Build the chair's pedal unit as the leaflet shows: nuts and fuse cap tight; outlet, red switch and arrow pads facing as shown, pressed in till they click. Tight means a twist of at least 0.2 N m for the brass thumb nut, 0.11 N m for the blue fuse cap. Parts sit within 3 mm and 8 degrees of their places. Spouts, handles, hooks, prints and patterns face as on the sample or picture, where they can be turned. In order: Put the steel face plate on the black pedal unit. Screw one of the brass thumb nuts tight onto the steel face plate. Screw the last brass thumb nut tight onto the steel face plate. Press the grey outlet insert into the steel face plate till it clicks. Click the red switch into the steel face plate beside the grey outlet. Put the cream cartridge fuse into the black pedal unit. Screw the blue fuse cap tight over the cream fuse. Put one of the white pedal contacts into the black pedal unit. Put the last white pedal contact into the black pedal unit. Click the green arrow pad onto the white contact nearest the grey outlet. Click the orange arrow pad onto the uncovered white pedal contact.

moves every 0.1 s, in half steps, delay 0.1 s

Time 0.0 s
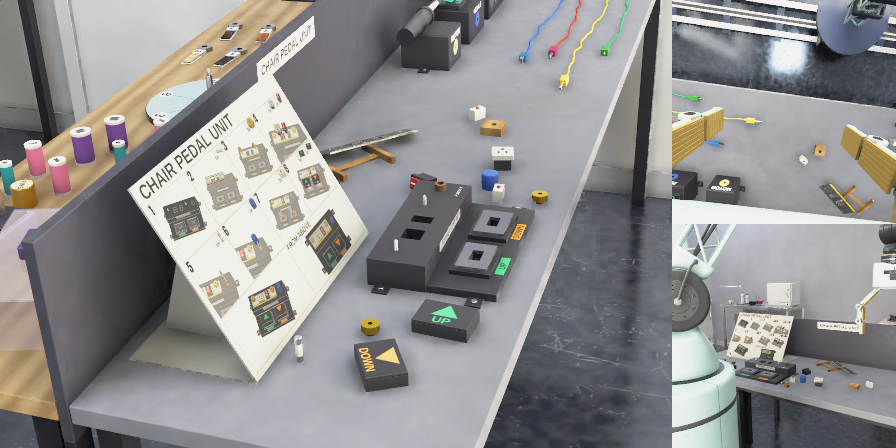C528 R618646761500600500464500407176e658471696

hold
R500504500
R500514500e500514500
R500528500e501530498
R500542500e500542500
R500550500e497546503
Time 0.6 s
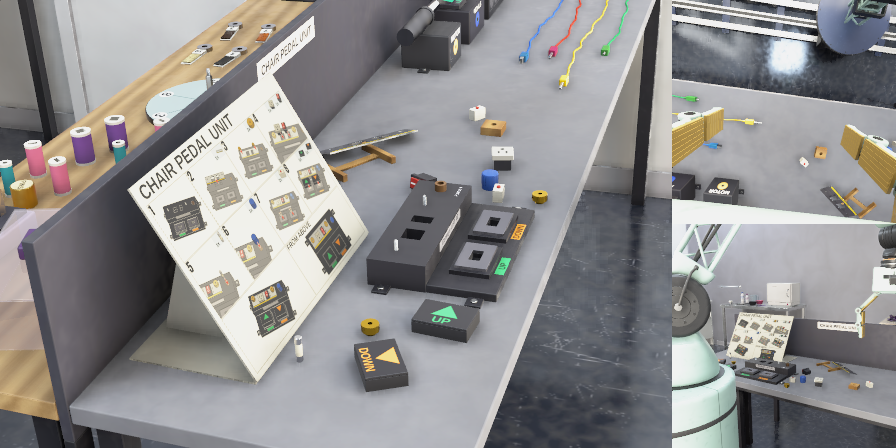C528 R618652761500600500464500407176e658477696

R500552500e498546506
R500546500e497544503
R500540500e500540500
R500538500e501540498
R500538500e501540498
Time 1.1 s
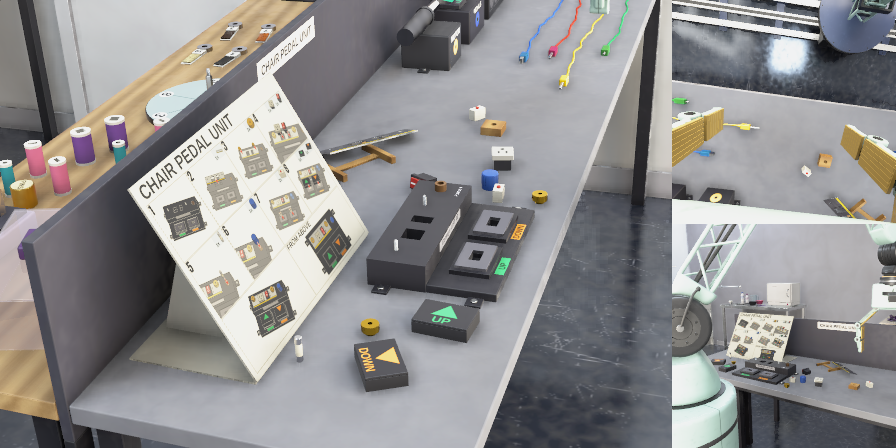C528 R618663761500600500464500407176e658486697

R500540500e500540500
R500538500e501538498
R500540500e501540498
R500540500e501540498
R500536500e503538497
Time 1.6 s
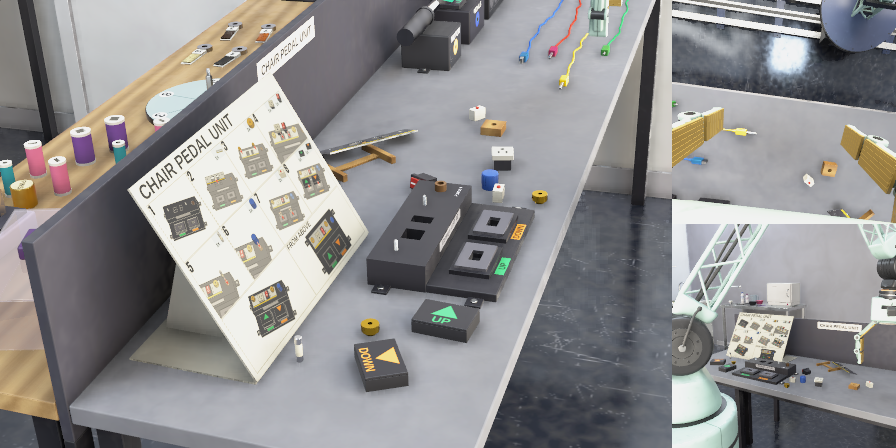C528 R618674761500600500464500407176e658497697

R500522500e505530491
hold
hold
R500500500
hold
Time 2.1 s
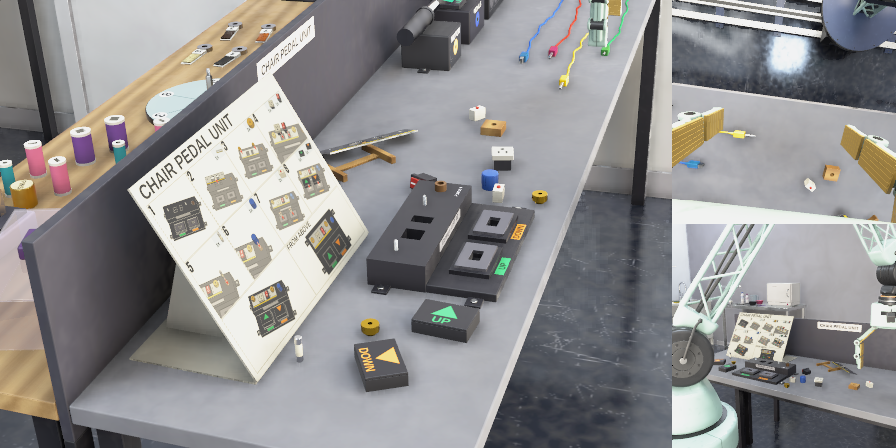C528 R618678761500600500464500407176e659503695

hold
R483498498500496500466
R461496495500490500500
R428498488500482500500
R400500484500474500500
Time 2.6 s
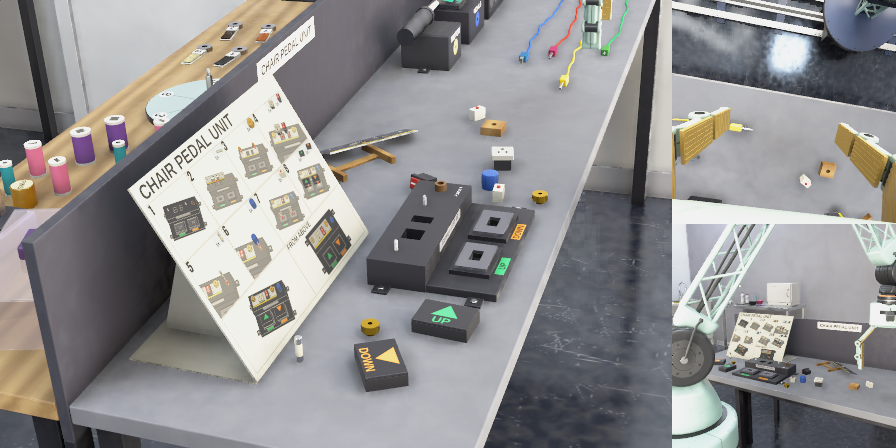C528 R610677759500600500471500404147e654504695

R380500479500470500500
R374500480500468500500
R372502479500466503500
R372502479499466504500
R371502480499468504500
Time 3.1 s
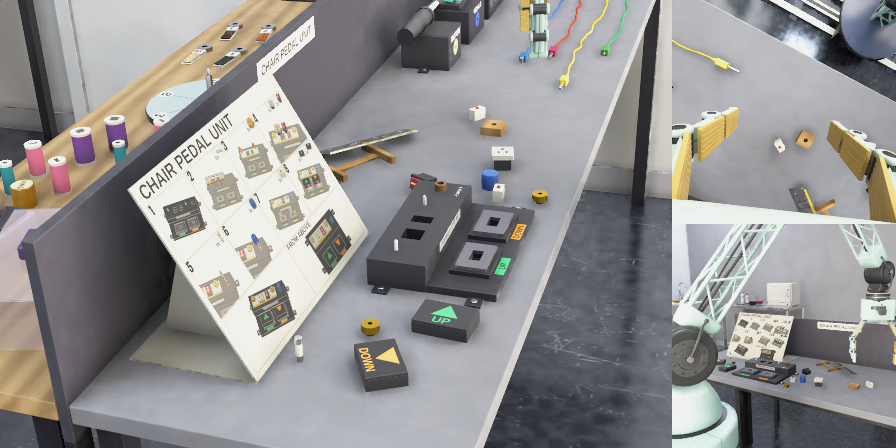C528 R576677754502600500502500400142e635512692

R371502480499468504500
R371504480499466504500
R374506480500468506500
R378520481500468506500
R383538482502470504500
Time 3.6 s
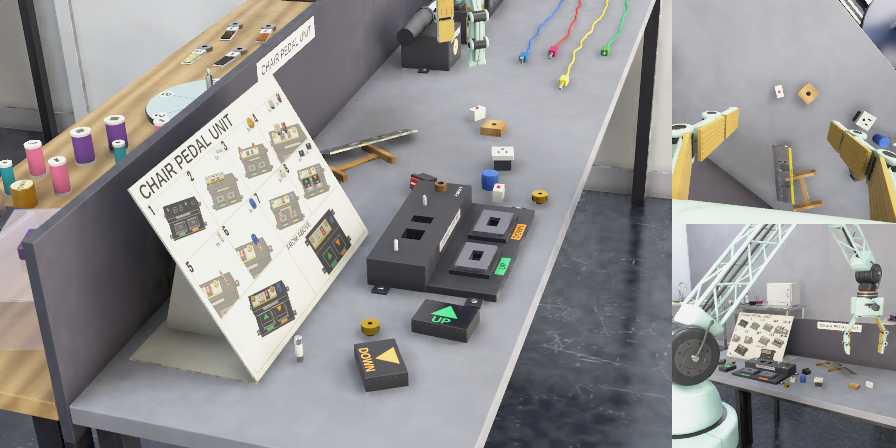C528 R545678748502600500529499404142e619521690

R387556483502472504500
R390566483500472506500
R396568486500472506500
R406564486500474506500
R431550490500482506500
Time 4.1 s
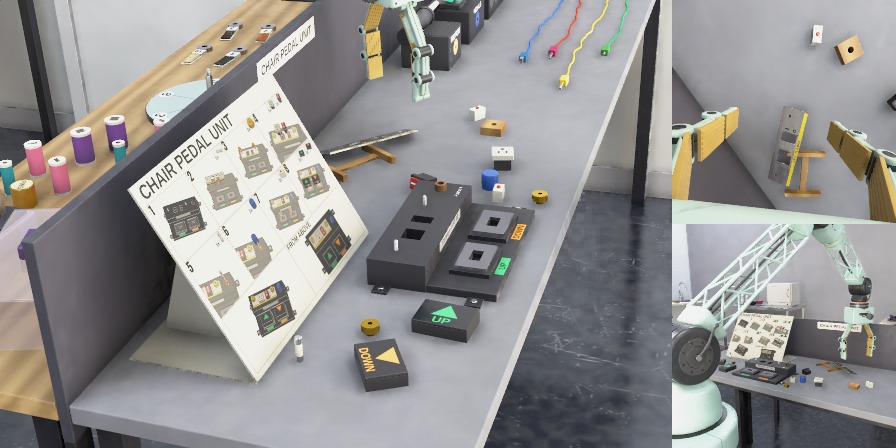C528 R513695743502600500556498417142e594544691

R459534496500490506500
R482516500
hold
hold
hold
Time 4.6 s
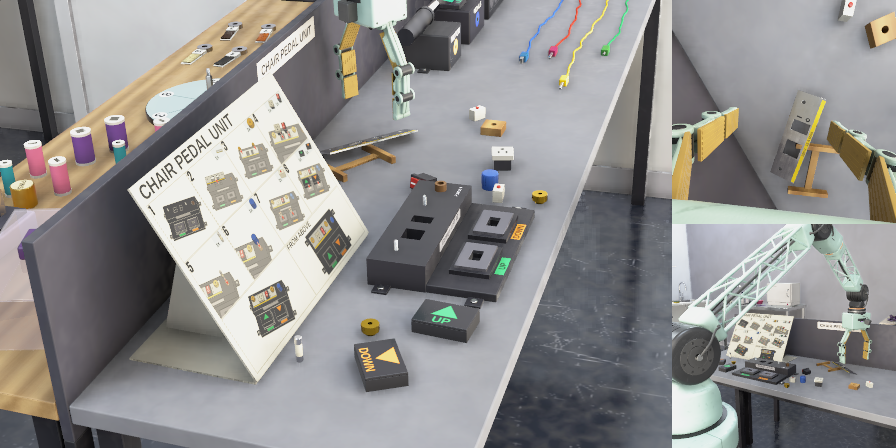C528 R507699742501600500560499420142e590549691

R488504492502500501496
R475510486502502501500
R477536487
R488558495500502500500
R496556499
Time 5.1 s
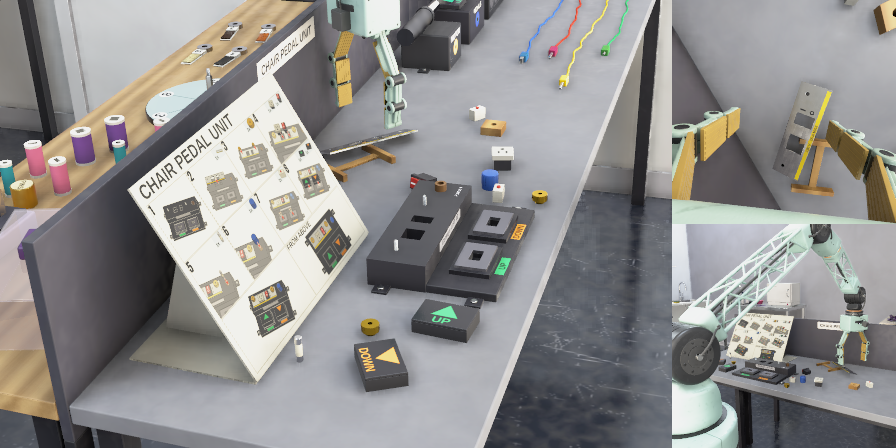C528 R504704740500600500559500419138e587551690

R500536500
R501514498
R501506498
hold
hold
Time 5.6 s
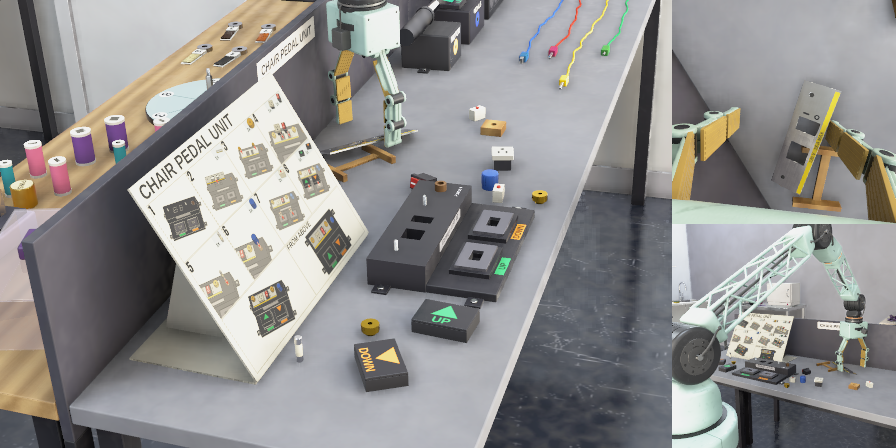C528 R503712740500600500558500419138e585556691

R499500502500500500460
R499500502500500500460
R500500500500500500460
R500500500500500500460
R500500500500500500460
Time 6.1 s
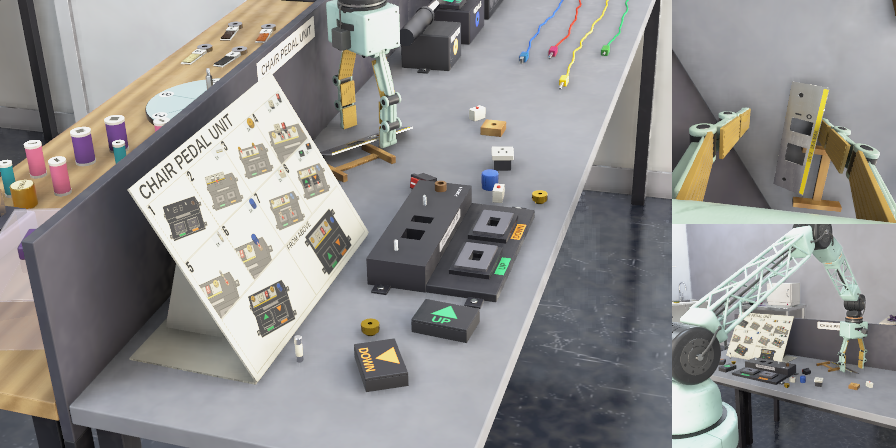C528 R503711740500600500558500419095e585556692

R500500500500500500460
R499500502500500500460
R500502500500500500460
R500504500502500501490
R501504498500500500490
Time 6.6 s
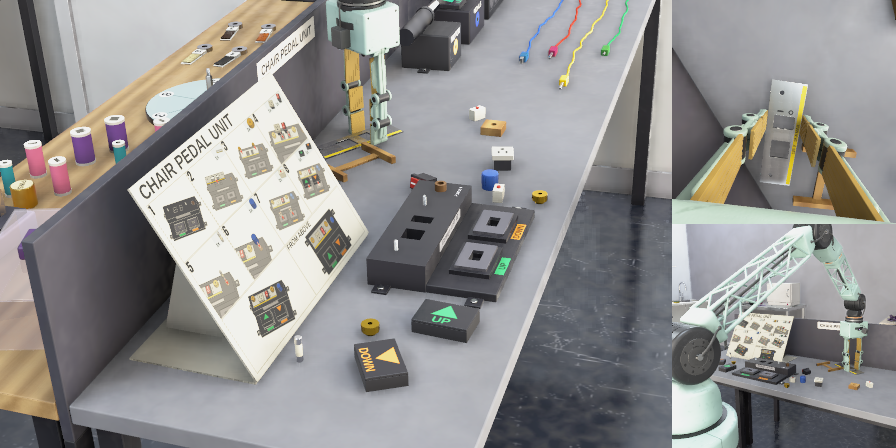C528 R503711740500600500558500419055e585556692

R500504500500500500490
hold
hold
hold
hold
R503486497
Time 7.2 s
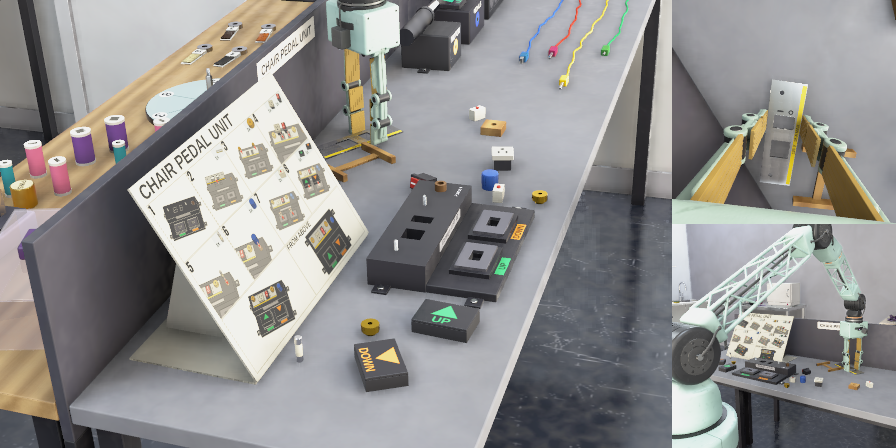C528 R503711740500600500558500419055e585556692

R502468489500498500500
R506444460500494500500
R510430429500490500500
R515422407501486498500
R516422403500484497500
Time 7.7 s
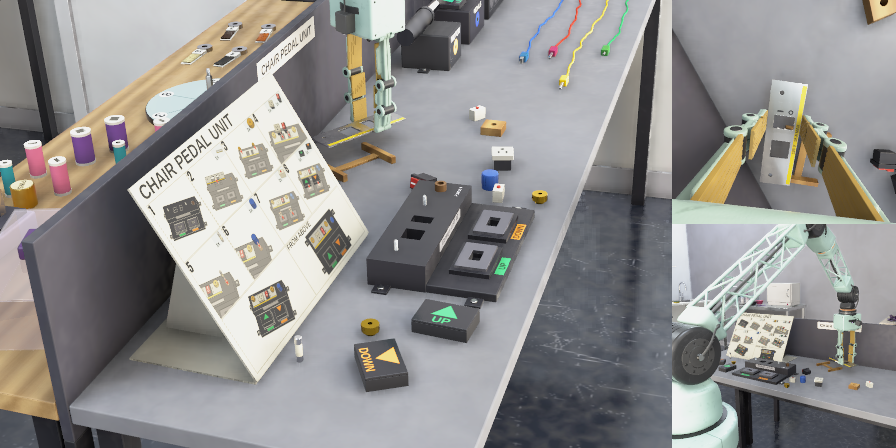C528 R505699729498600501563502422055e588546685

R516428400497484497500
R515436398495484496500
R517452393495484496500
R518474385497482497500
R519488378497480497500
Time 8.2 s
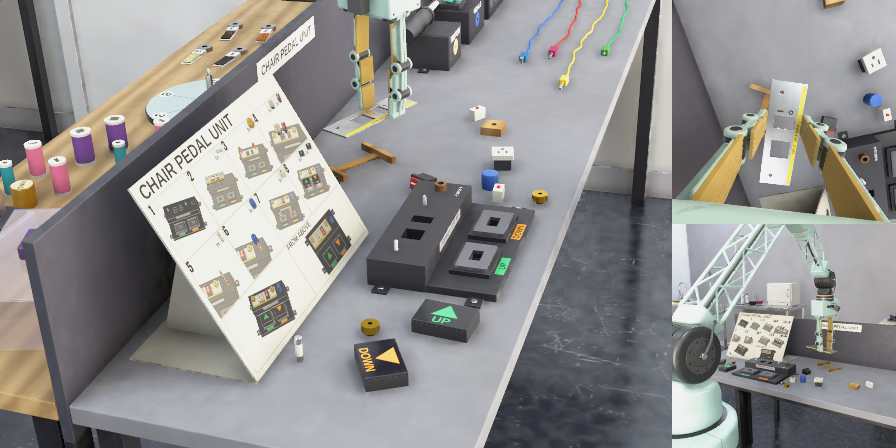C528 R510683701499600502574502433055e597527666

R519496375497480497500
R519500375497482497500
R519502375496482499500
R519508375496480499500
R519514375494480498500
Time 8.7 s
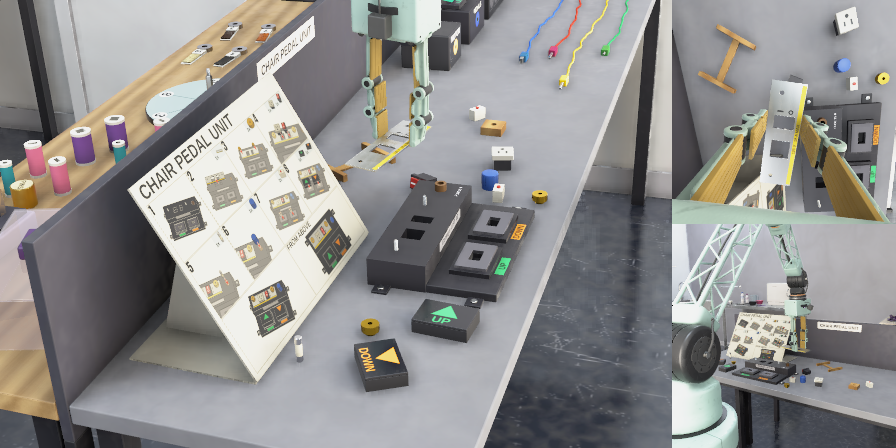C528 R516683664499600502586502449055e601517643

R518518377496482499500
R519520381497482497500
R517520393496484499500
R513522413496486499500
R508522448
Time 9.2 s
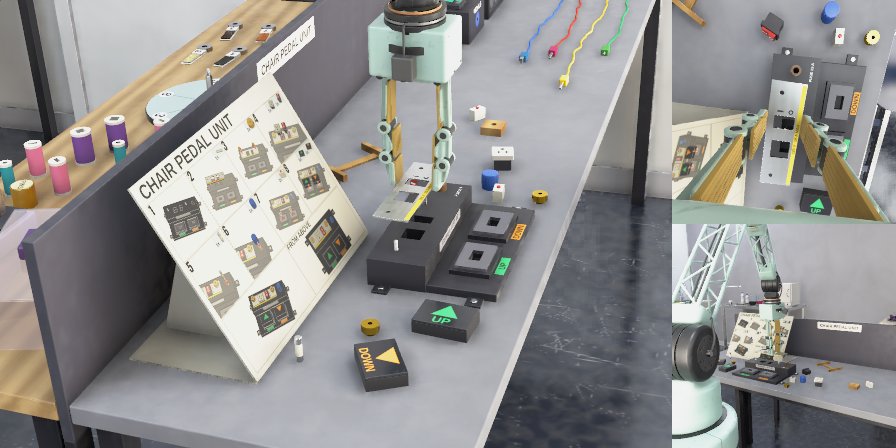C528 R521688636499600502593502462055e601516630

R502522480496498499500
R498514499
hold
hold
hold
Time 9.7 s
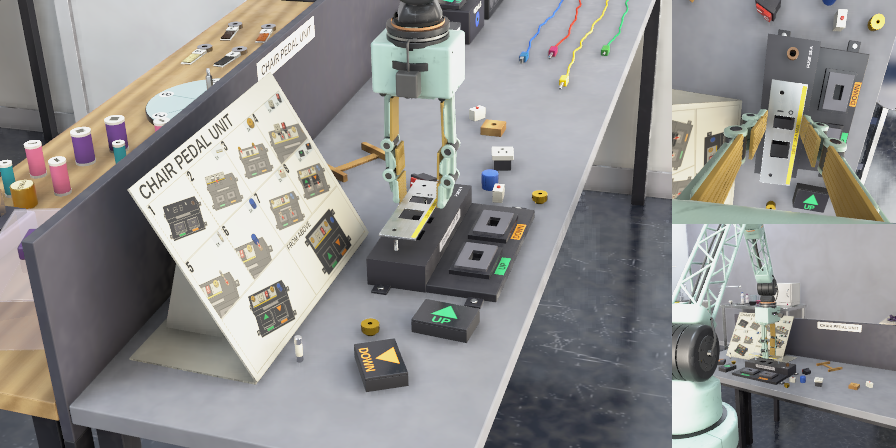C528 R521691632500600500593500464055e598517627

R502506501
R503512505
R502514507
R502512507
hold
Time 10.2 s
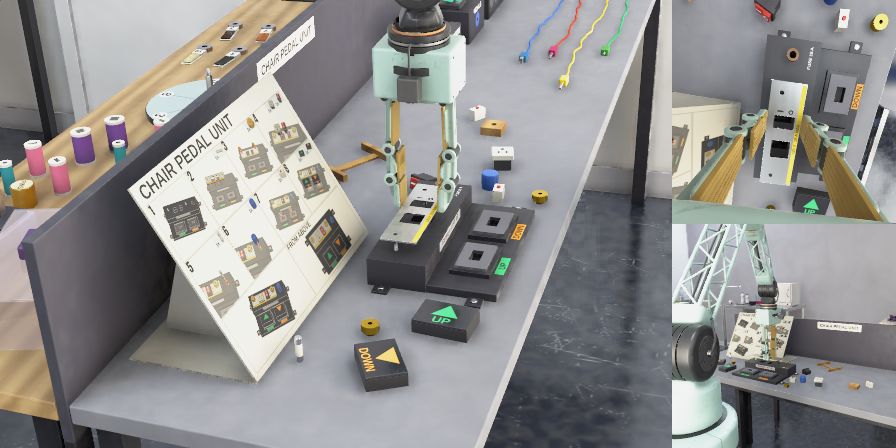C528 R521694633500600500593500464055e597518627

hold
R500498500
hold
hold
R500502500
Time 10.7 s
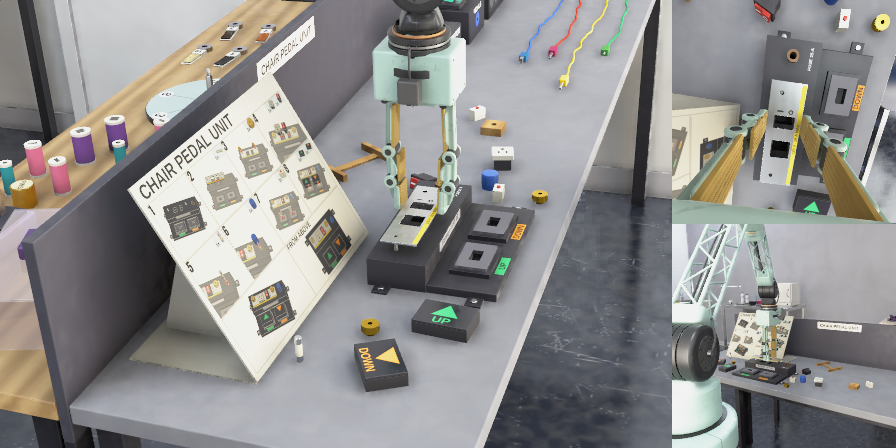C528 R521695633500600500593500464055e597519628

R500506500
R500508500
R500508500
R500508500
R500508500
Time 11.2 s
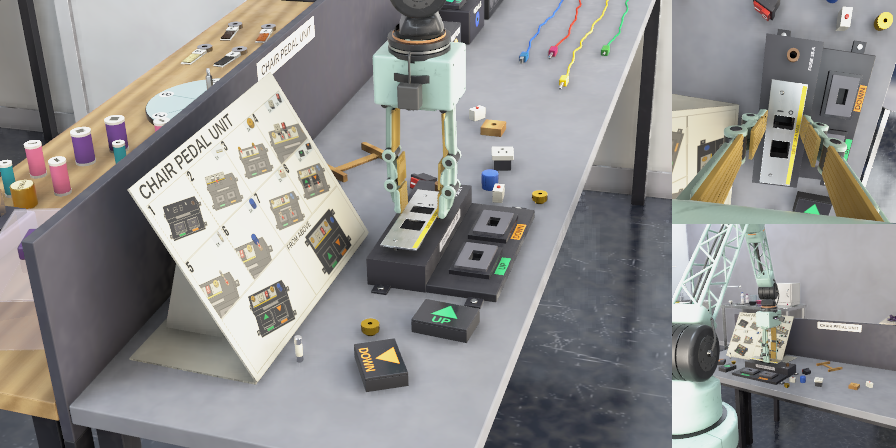C528 R521697633500600500593500464055e596520628

R500508500
R500508500
R500508500
R500508500
hold
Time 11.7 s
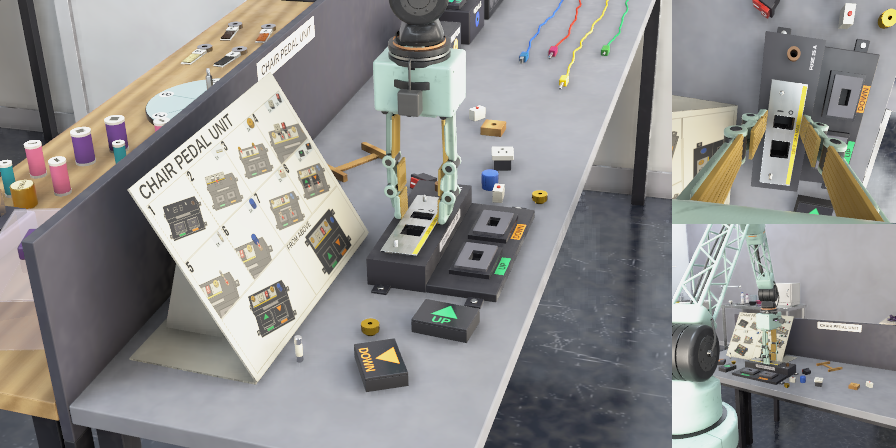C528 R521699633500600500593501464055e594521628

hold
hold
R500500500500500500510
hold
hold
hold
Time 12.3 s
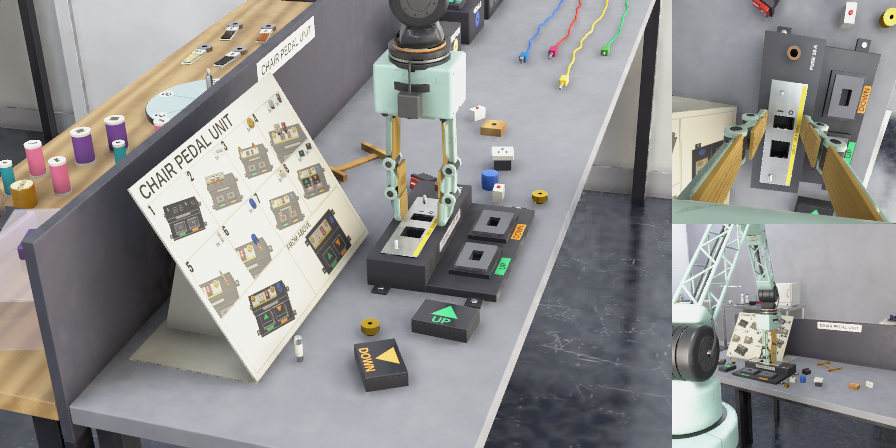C528 R521700633500600500593500464062e594522628

hold
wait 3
R500490500
R500474500
R493464481500488500500
R480468447498468499500
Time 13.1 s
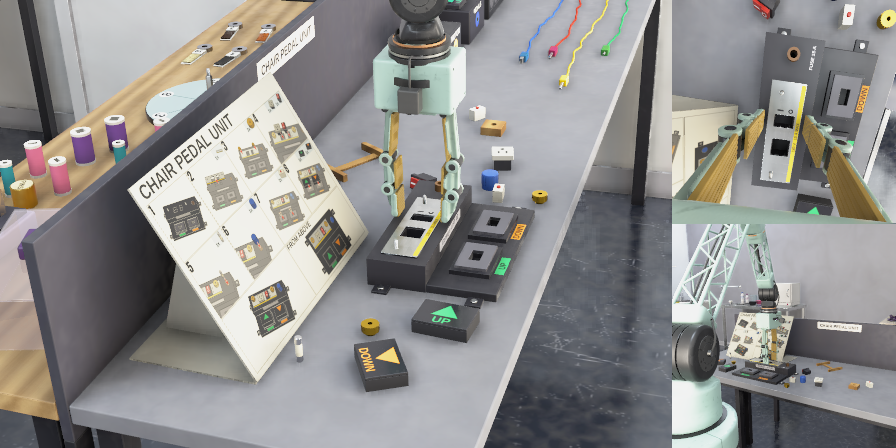C528 R522697633500600500593501464065e595520628

R466480414498448499500
R458492394500436500500
R457498382500430500500
R454500380500428500500
R454508383499428502500
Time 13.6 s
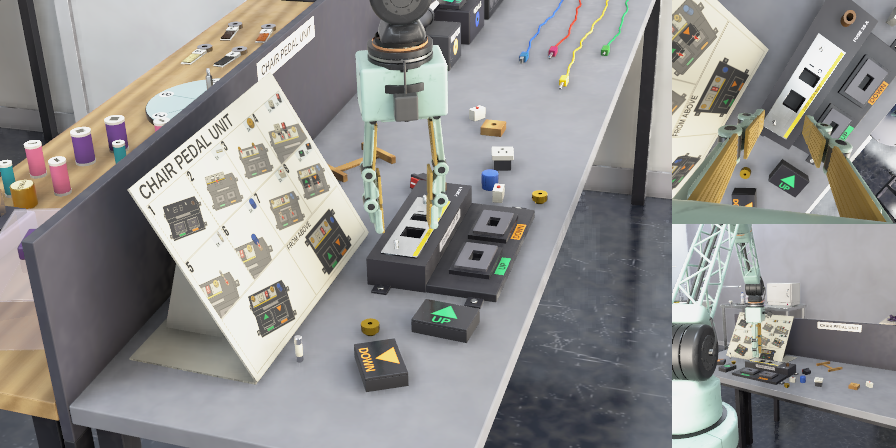C528 R512692606501600501598499520065e592523610

R454518385496428502500
R457530391496432502500
R461542399496438502500
R469542420497450503500
R480536447497468503500
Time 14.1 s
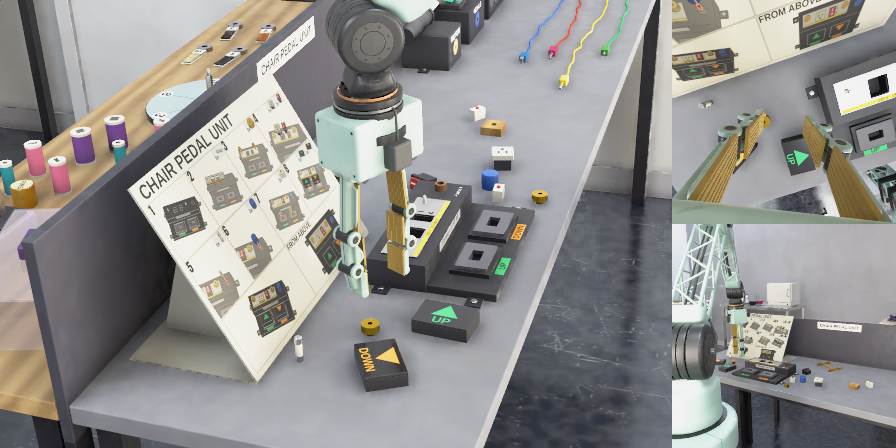C528 R501699577501600501567498574065e583535593

R490520472495484503500
R497510492
R500502503497500503500
hold
R499500502
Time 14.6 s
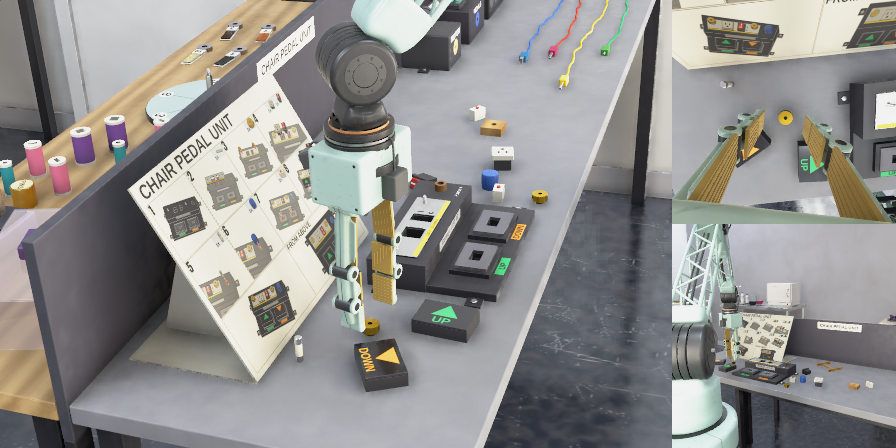C528 R499703572500600500558500581065e582537591

R500508503500500500472
R500522506
R500532506
R499530504
R500522500
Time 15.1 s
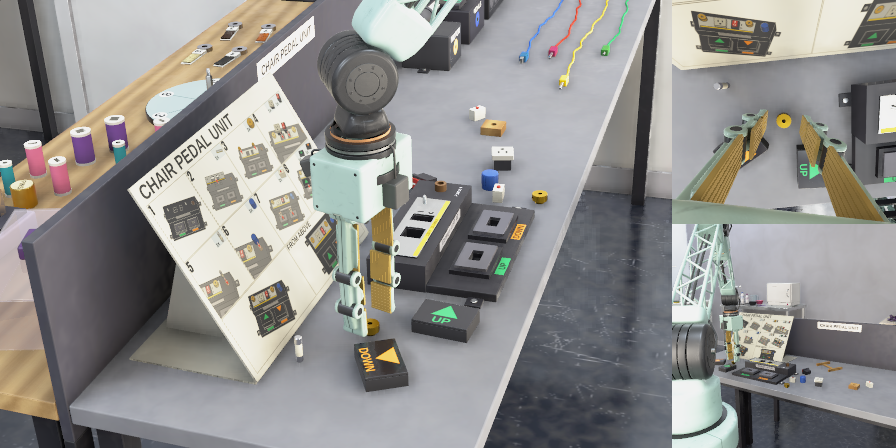C528 R499708573500600500558500581041e580540591

hold
hold
hold
hold
R500500500500500500462
hold
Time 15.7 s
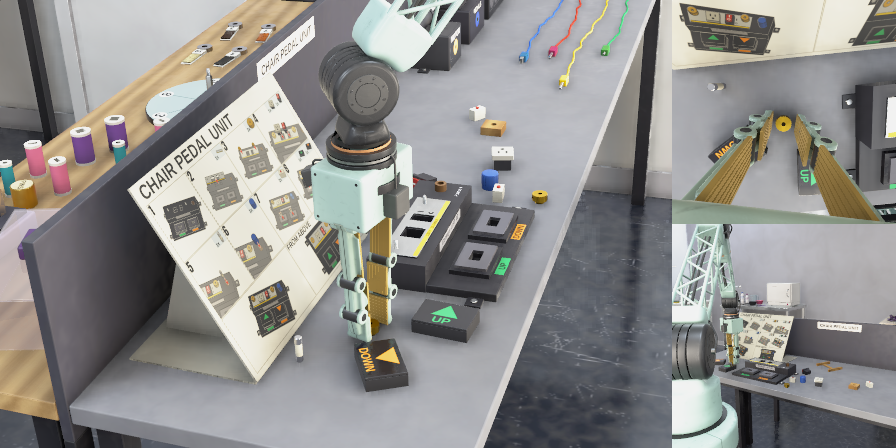C528 R499710573500600500558500581037e579541591

hold
hold
hold
hold
hold
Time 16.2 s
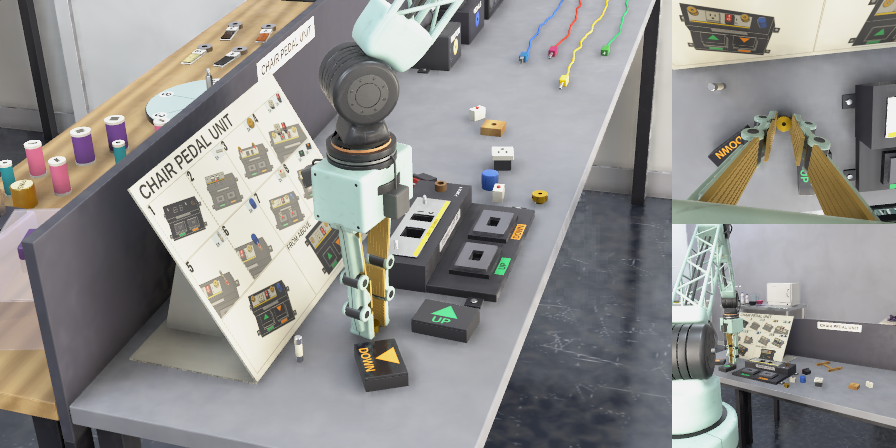C528 R499710573500600500558500581023e579541591

hold
R500484503
R502466507
R509440526500496500500
R515428550498490499500
R523426571498484499500
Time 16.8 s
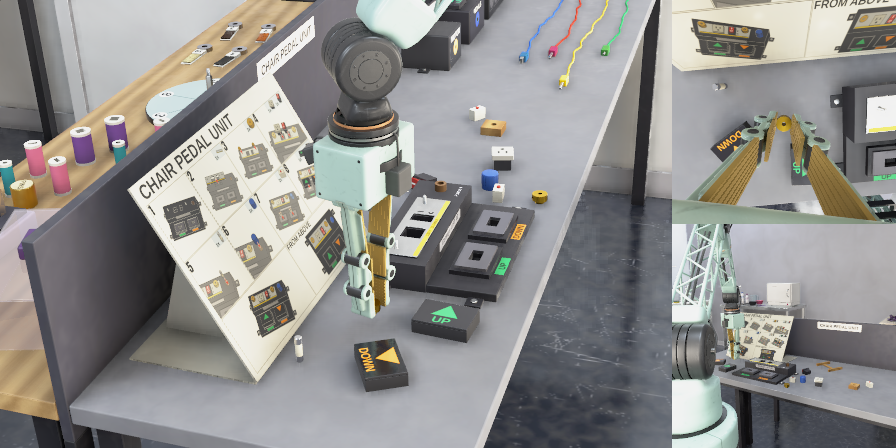C528 R500698578499600500555500583023e585533596

R525444586500482497500
R532468600503480497500
R533490608503480497500
R531502599501482498500
R522508578501486498500
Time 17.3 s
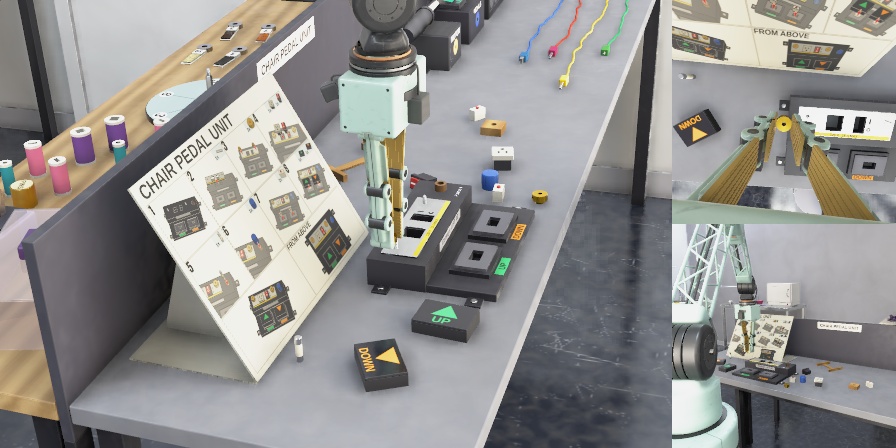C528 R508690604499600498539502592023e593523612

R513512543504492498500
R504518514
R500514500
hold
hold
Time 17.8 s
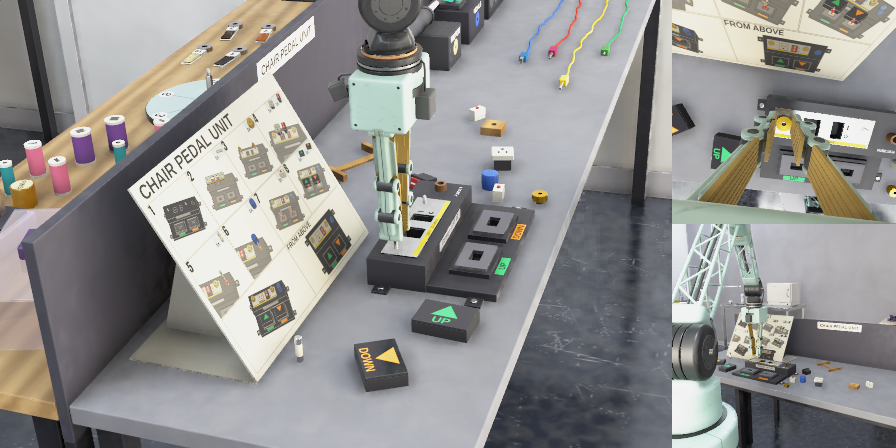C528 R510693610500600500536500593023e592524614

hold
hold
R500504500
R500508500
R500508500
R500508500
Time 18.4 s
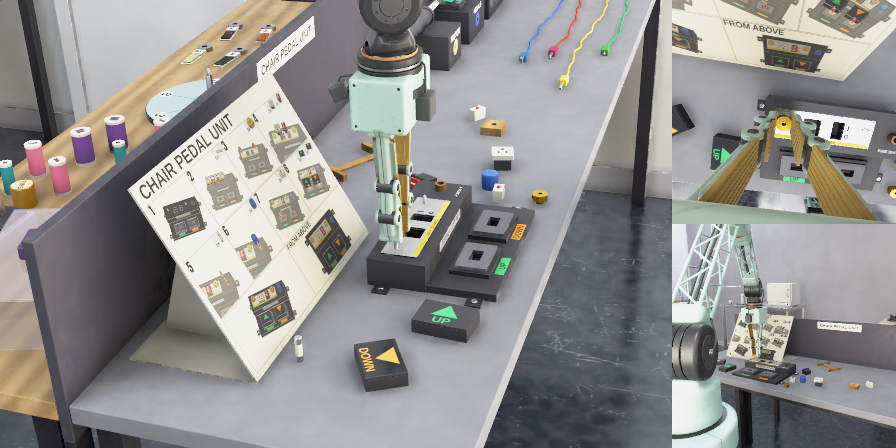C528 R510694610500600500536500593023e591524614

R500508500
R500510500
R500508500
R500508500
hold
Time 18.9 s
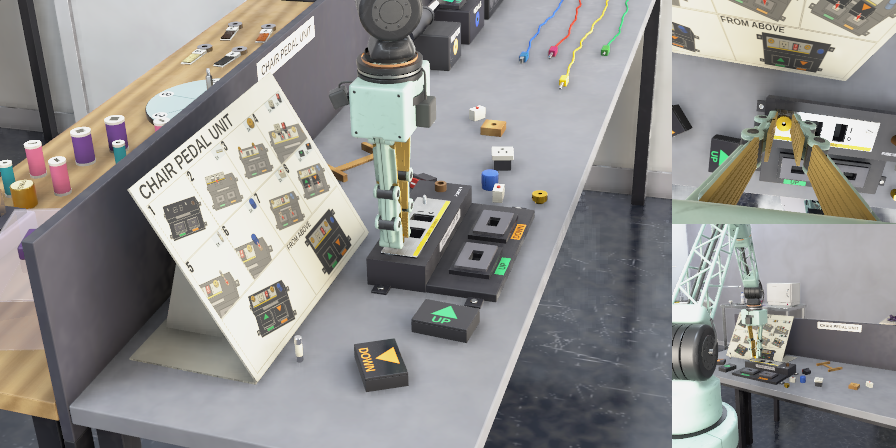C528 R510696610500600500536500593023e590525614

R500500500
hold
hold
hold
hold
hold
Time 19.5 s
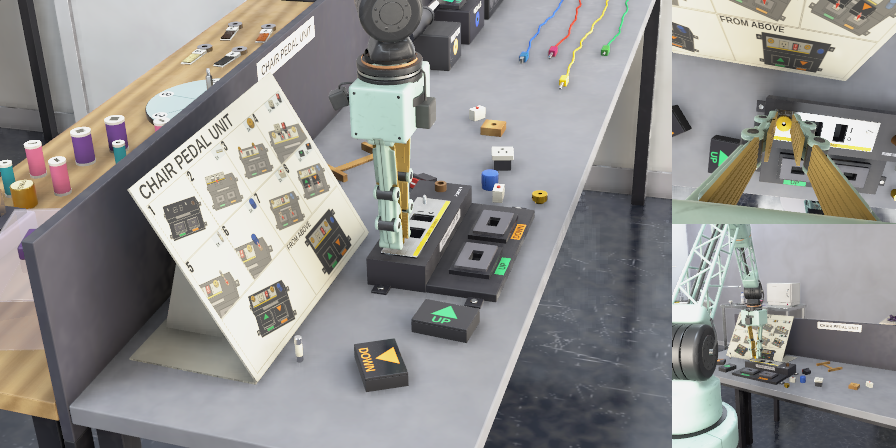C528 R510697610500600500536500593023e590525614

R500500500500502500500
R500500500500508500500
R502500501500526500500
R502500501500546500500
R502500501500562500500
R500500500500574500500
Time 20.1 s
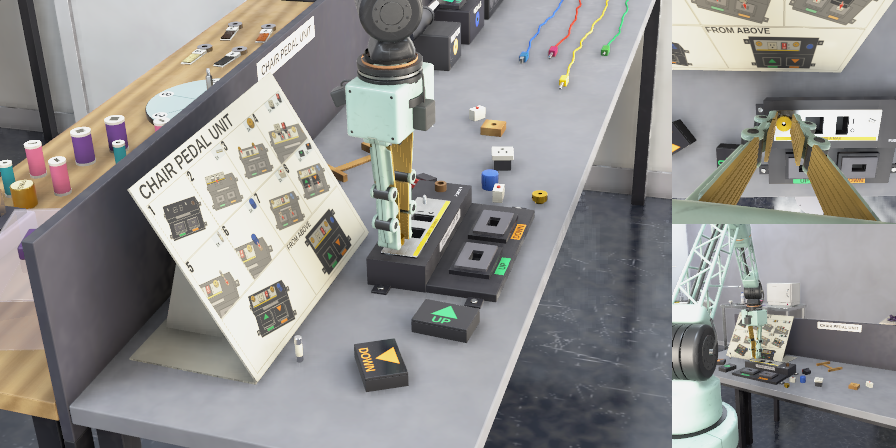C528 R510697610500600500558500581023e590525614

R500500500500578500500
R500500500499580502500
R502500501499580502500
R500500500500578500500
R500500500500578500500
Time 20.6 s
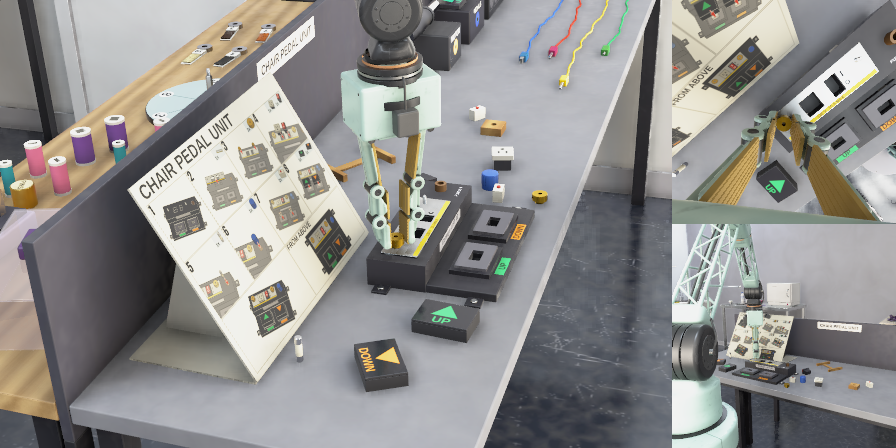C528 R510697610500600500596500527023e590525614

R500500500499578502500
R500500500499578502500
R500500500500580500500
R500500500500580500500
R500500500500578500500
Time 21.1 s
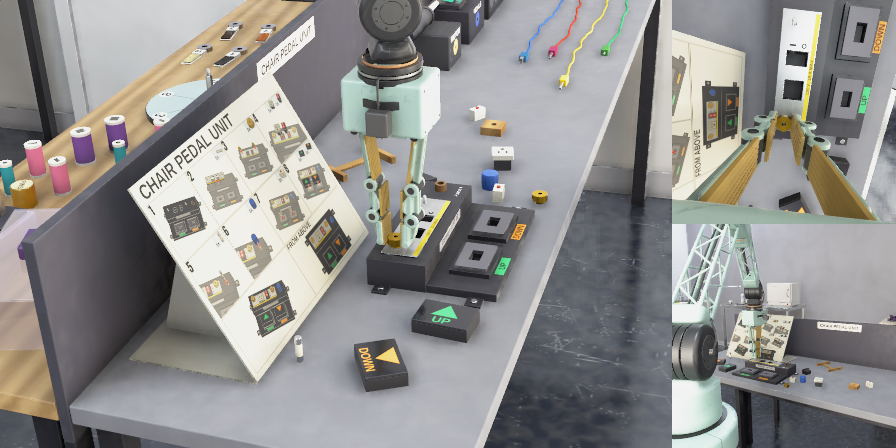C528 R510697610500600500589500454023e590525614

R500500500500578500500
R500500500500578500500
R500500500500580500500
R499500502500580500500
R499500502500578500500
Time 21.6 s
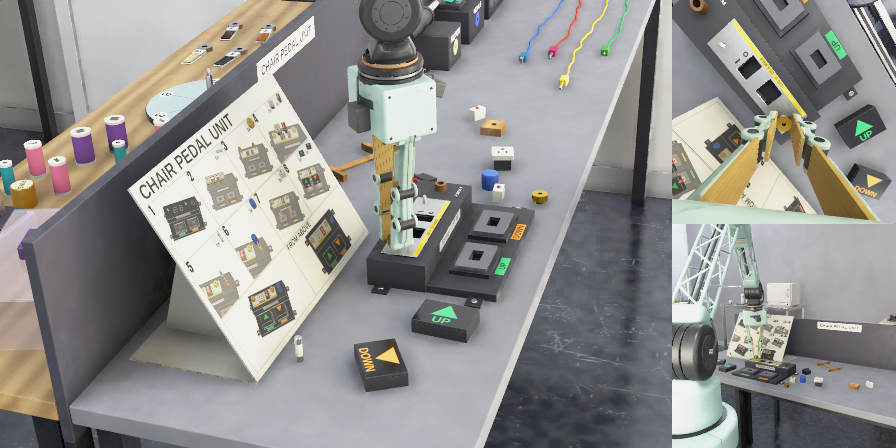C528 R510697610500600500525500403023e590525614

R499500502500578500500
R497500500500580500500
R499500502500580500500
R499500502500578500500
R499500502500580500500
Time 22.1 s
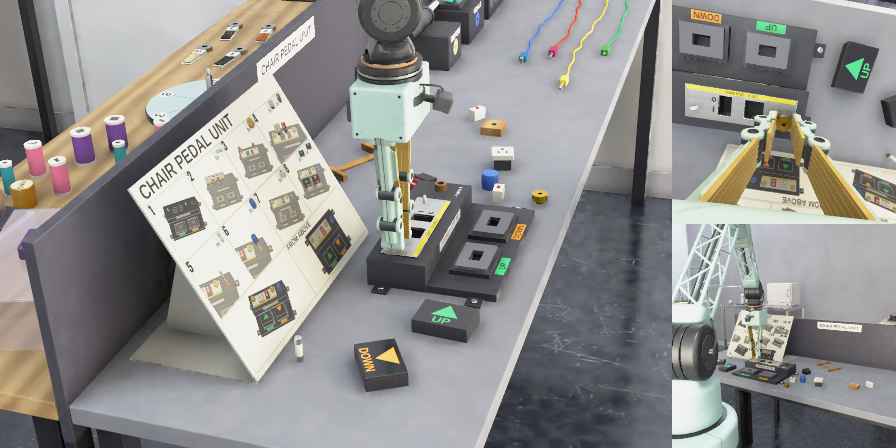C528 R510697610500600500459500409023e590525614

R499500502500580500500
R499500502500578500500
R499500502500578500500
R499500502500580500500
R499500502500580500500
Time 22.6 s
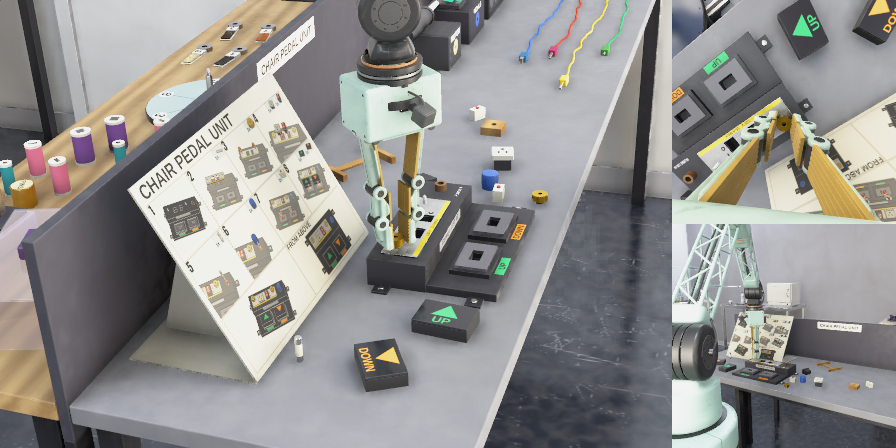C528 R510697610500600499405500469023e590525615

R499500502500578500500
R499500502500578500500
R499500502500580500500
R500500503500578500500
R500500503500578500500
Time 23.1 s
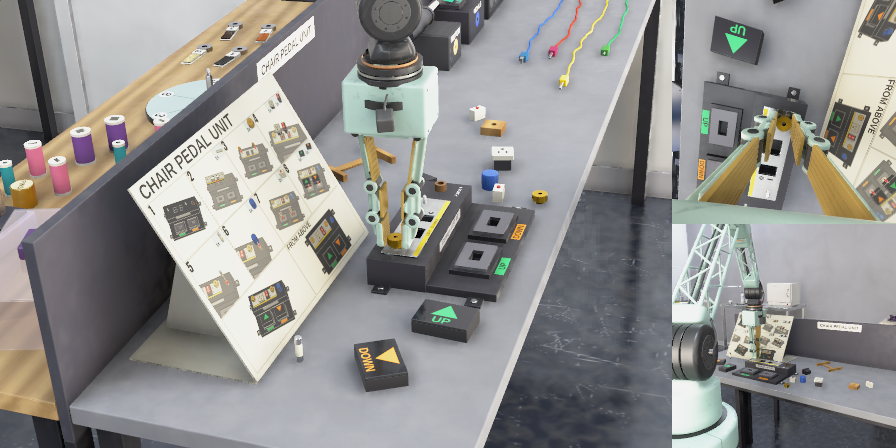C528 R510697610500600499407500536023e590525614

R500500503500580500500
R499500502500580500500
R499500502500574500500
R499500502500548500500
hold
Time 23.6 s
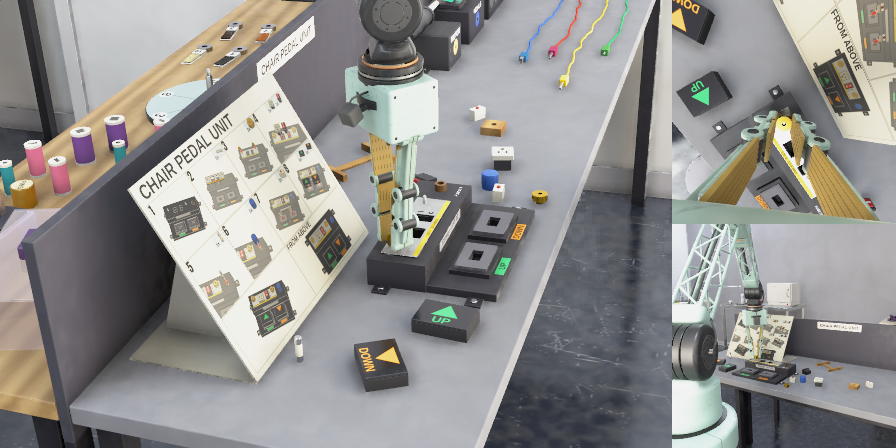C528 R510697610499600500456500590023e590525614

hold
hold
R500500503500498500510
R500500503500492500508
R502500501501472498500
R500500500501452498500
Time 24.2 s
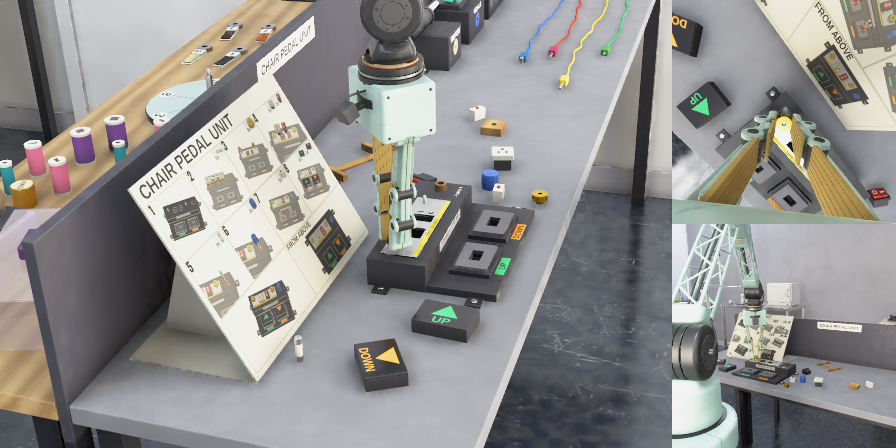C528 R510697610499600500459500591030e590525614

R498500499500436500500
R500500500500424500500
R502500501500418500500
R500500500500420500500
R500500500500420500500
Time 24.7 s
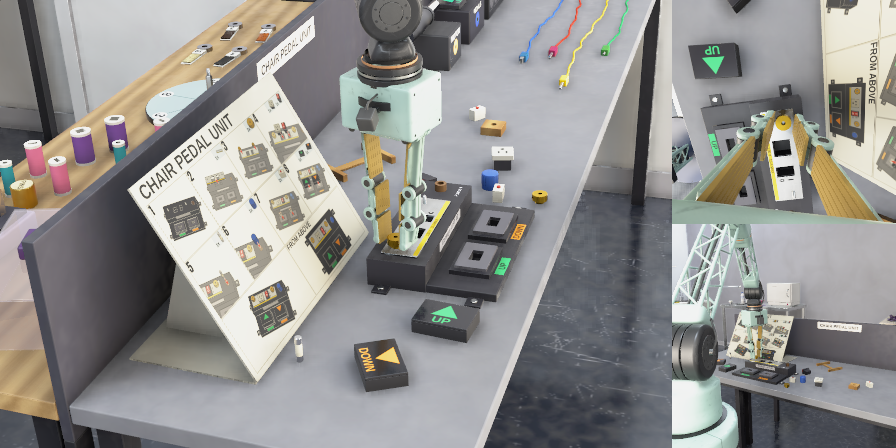C528 R510697610500600500415500553031e590525614

R500500500500418500500
R500500500500418500500
R500500500500420500500
R500500500500420500500
R500500500500420500500
